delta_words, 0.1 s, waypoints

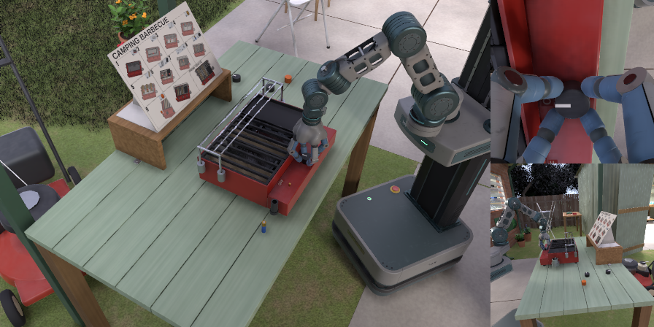R 199 1058 1055, 0 100 0, 24 0 -97, 33, tips 0 -26 156, 26 0 157, 0 26 157, -26 0 157. Base. Camera 1167, -1 72 69, 100 1 0

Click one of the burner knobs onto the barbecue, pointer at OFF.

R up 1 tipaway 0 open 5t500497500i503500500m500502500r497500500 B500500500
